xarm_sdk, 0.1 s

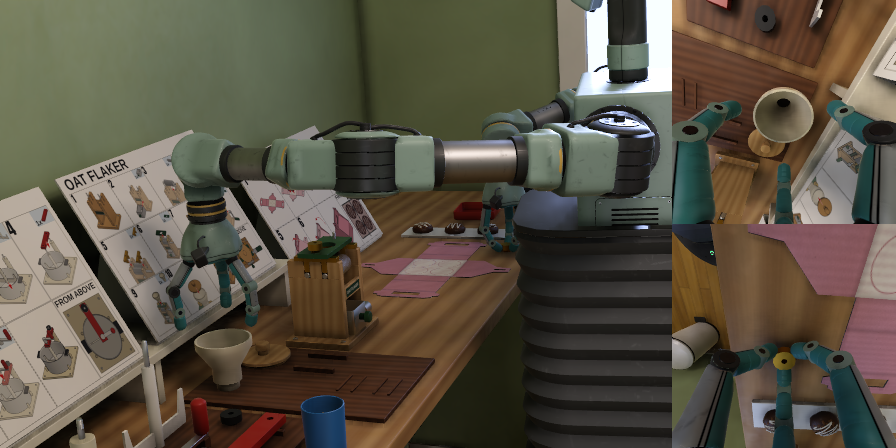R 286 -457 19, 0 0 -100, 82 -57 0, 20, tips 0 -17 146, 15 9 146, -16 10 146. L 644 303 134, 0 0 -100, 76 65 0, 106, tips 0 62 147, 53 -31 147, -52 -30 147. Base. Camera 17 1798 670, 27 -93 -25, -96 -25 -9
right.set_servo_cartesian([286.0, -457.1, 19.0, -179.9, 0.2, 55.6])
right.set_gripper_position(118)
right.move_thumb(0.0, -17.0, 146.3)
right.move_index(15.1, 8.6, 146.4)
right.move_middle(-16.4, 9.7, 146.2)
left.set_servo_cartesian([644.1, 303.0, 134.3, -180.0, 0.1, 130.6])
left.set_gripper_position(635)
left.move_thumb(0.0, 61.8, 147.2)
left.move_index(52.8, -30.6, 147.1)
left.move_middle(-52.4, -30.1, 146.8)
base.move(0.0, 0.0, 0.0)

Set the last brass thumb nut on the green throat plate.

right.set_servo_cartesian([289.6, -450.4, 46.3, -179.8, 0.2, 56.6])
right.set_gripper_position(27)
right.move_thumb(0.0, -9.0, 142.9)
right.move_index(5.8, 3.5, 142.2)
right.move_middle(-6.4, 3.6, 141.2)
left.set_servo_cartesian([644.1, 303.1, 134.3, -179.9, 0.2, 130.6])
left.set_gripper_position(637)
left.move_thumb(0.0, 61.7, 147.2)
left.move_index(53.1, -30.9, 147.0)
left.move_middle(-52.7, -30.2, 146.8)
base.move(0.0, 0.1, 0.0)
